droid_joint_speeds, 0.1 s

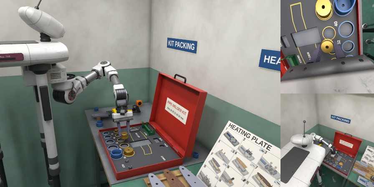R joints -32 106 94 138 84 61 -5, 495 -251 82, -3 -26 -97, -98 17 -1, 39. Torso joints 587. Base. Camera -6 -1250 676, 49 82 -30, 86 -51 1

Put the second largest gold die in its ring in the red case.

[0.34, -0.03, 0.14, -0.05, 0.19, -0.05, -0.32, 1.00, 0.000, 0.000, 0.000, 0.00]
